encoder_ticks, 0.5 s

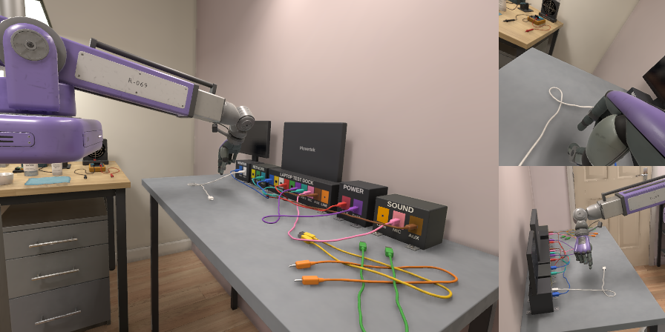R joints -15 79 76 38 -78 -75, 533 258 83, -18 -1 -98, 6 100 -2, 8, tips 15 28 122, 15 66 123, 6 36 87, -9 32 78, -19 33 70. Torso joints 682. Base. Camera 285 -716 248, 35 93 -14, 94 -34 5
1872,2951,76,2480,1157,1196,8,15,28,122,15,66,123,6,36,87,-9,32,78,-19,33,70,682,0,0,2048

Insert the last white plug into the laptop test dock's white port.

1863,2951,103,2403,963,864,8,15,28,122,16,67,123,6,36,87,-9,32,77,-18,32,70,682,0,0,2048
